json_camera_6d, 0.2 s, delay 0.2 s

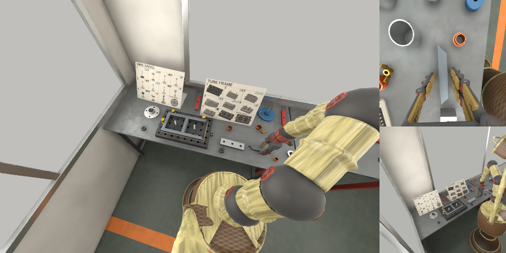R 517 163 900, 0 50 87, -24 84 -48, 45. Base. Camera 892, 0 -49 -87
{"arm": {"position": [0.517, 0.163, 0.900], "rotation": [0.971, 0.209, -0.115, -0.238, 0.842, -0.484], "gripper": 0.045}, "base": [0.000, 0.000, 0.000]}

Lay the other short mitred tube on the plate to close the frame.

{"arm": {"position": [0.517, 0.163, 0.900], "rotation": [0.969, 0.217, -0.116, -0.246, 0.843, -0.478], "gripper": 0.013}, "base": [0.000, 0.000, 0.000]}
